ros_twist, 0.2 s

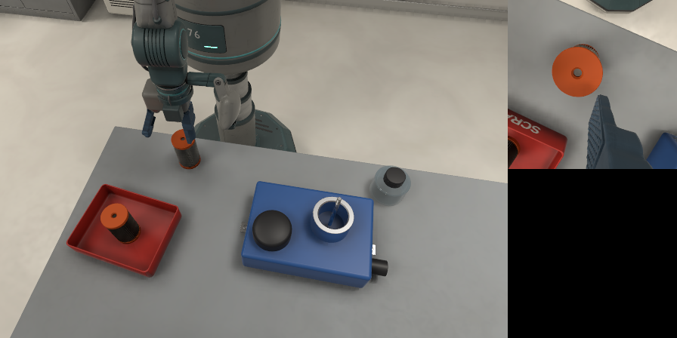R 477 116 140, 1 0 -100, -25 97 -1, 78. Base. Camera 877 441 790, -48 -20 -85, -35 94 -3

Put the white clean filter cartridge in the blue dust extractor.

twist: {linear: {x: -0.087, y: 0.018, z: -0.021}, angular: {x: 0.01, y: 0.01, z: 0.03}}
gripper: {position: 0.078}
cmd_vel: {linear: {x: 0.000, y: 0.000}, angular: {z: 0.00}}
